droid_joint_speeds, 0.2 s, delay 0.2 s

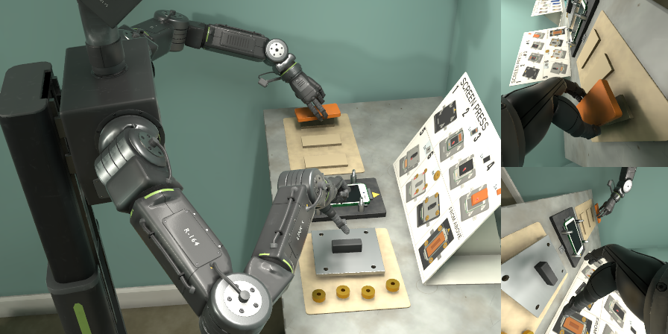R joints 40 61 -55 130 49 -49 -26, 465 -145 131, 56 -9 -82, 16 99 0, 81, tips 13 -11 103, 20 89 104, 5 90 105, -8 34 55, -18 32 50. L joints 53 69 -72 81 119 -37 -100, 560 384 53, 49 12 -87, -22 97 0, 55, tips 13 -7 105, 20 -72 105, 5 -76 105, -8 -34 51, -18 -33 46. Torso joints 772. Base. Camera 144 -1103 992, 12 80 -59, 98 -19 -7

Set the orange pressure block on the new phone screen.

[0.00, 0.00, 0.00, 0.00, 0.00, 0.00, 0.00, 0.00, 0.000, 0.000, 0.000, 0.000, 0.000, 0.000, 0.000, 0.000, 0.000, 0.000, 0.000, 0.000, 0.000, 0.000, 0.000, 0.12, -0.14, -0.20, 0.58, -0.95, 0.23, 1.12, 0.51, 0.000, 0.000, 0.000, 0.000, 0.000, 0.000, 0.000, 0.000, 0.000, 0.000, 0.000, 0.000, 0.000, 0.000, 0.000, 0.000, 0.000, 0.000, 0.00]
